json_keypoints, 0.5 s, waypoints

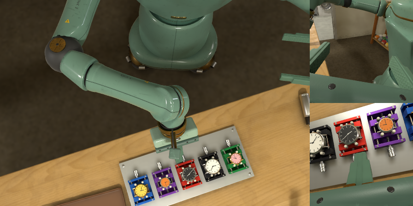R 704 8 837, 51 20 -83, 35 -94 -1, 0. L 438 265 947, -13 -98 -16, -98 15 -13, 110. Camera 754 -56 1640, -24 -1 -97, -7 100 0
{"right": {"points": [642.3, -15.6, 936.8, 700.4, 17.5, 836.7, 707.4, -1.2, 836.6]}, "left": {"points": [453.4, 382.0, 965.7, 374.0, 274.3, 938.8, 501.4, 254.7, 955.1]}}

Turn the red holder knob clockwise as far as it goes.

{"right": {"points": [635.7, 3.4, 943.2, 693.4, 35.7, 842.6, 700.4, 16.9, 842.5]}, "left": {"points": [454.0, 381.8, 965.6, 374.5, 274.2, 938.7, 502.0, 254.5, 955.0]}}
